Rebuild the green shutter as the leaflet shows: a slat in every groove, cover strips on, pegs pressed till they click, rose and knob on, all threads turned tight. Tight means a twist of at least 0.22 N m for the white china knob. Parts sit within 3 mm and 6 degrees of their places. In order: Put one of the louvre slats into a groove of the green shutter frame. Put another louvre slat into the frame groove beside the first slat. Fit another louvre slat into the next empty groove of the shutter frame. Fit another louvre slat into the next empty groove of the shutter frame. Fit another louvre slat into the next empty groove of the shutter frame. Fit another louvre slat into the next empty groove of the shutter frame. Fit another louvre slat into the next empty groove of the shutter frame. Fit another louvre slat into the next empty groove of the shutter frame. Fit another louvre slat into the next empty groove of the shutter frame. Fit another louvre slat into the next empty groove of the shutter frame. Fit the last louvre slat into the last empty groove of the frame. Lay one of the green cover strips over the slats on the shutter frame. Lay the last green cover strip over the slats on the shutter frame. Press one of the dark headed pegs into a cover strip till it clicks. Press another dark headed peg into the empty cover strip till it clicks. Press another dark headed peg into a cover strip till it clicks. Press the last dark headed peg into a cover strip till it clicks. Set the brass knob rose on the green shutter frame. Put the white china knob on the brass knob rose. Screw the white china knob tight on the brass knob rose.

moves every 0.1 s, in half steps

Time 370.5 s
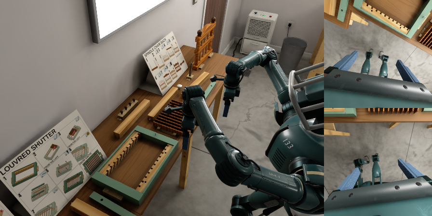C539 R583705508500600500525500597110e636662560 L532696447500600500526500597110e557655378

R500500500500500500460
R502512495500500500460 L499504485500498500500
R503532489500500500460 L498512461500496500500
R506552481500500500460 L494522433500494500500
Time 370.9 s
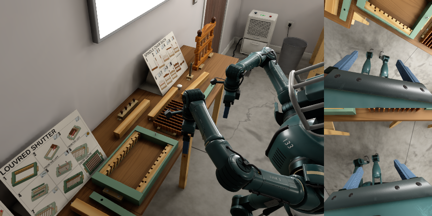C539 R584710507500600500525500597084e636663560 L532697442500600500524500597110e556656373

R507568474500500500460 L495528412500494500500
R508574471500500500460 L494530402500492500500
R508574471498500501460e481514499 L493532395500490500500e517522403
R506562477498500501460 L494534397500492500500e524522408
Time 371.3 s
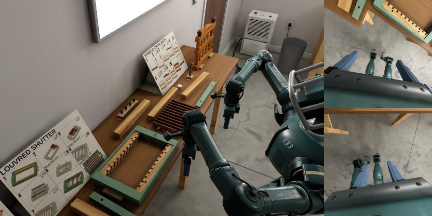C539 R586725501500600500525500597048e632666560 L531704420500600500518500598110e559661353

R505546484500500500461 L494532397500492500500e529526413
R503528489 L493532395499490498500e532530415
L493532395499490498500e536530422
L494532397498492501500
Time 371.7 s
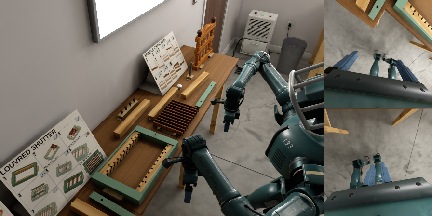C539 R586731499500600500525500597014e629668560 L530711397500600500511500599110e566667335

L494532397498492501500
L494532397500492500500
L494534397500492500500
L494532397500490500500
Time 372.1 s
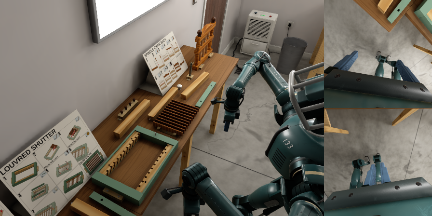C539 R586730499500600500525500597014e630668560 L529719375500600501505499600110e577675320

L493530404497492499500
L494526420497494499500
L497518438500494500500
L499510464
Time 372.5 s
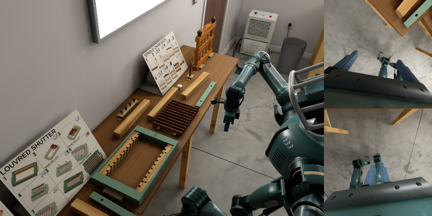C539 R586730499500600500525500597014e630668560 L528723359500600501500499600110e586681313

L500504487
hold
L498500501
hold
